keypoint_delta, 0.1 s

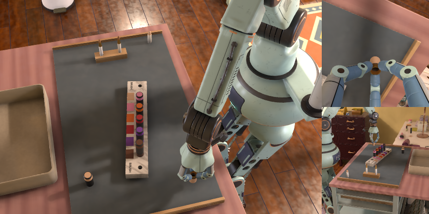R 112 1003 531, 0 100 0, 9 0 -100, 14, tips 0 -14 146, 13 7 147, -14 8 147. Base. Camera 1073, 1 79 61, 100 -2 0

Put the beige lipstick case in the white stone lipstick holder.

R483473532501500487499500513t500510496i486492492m513492492
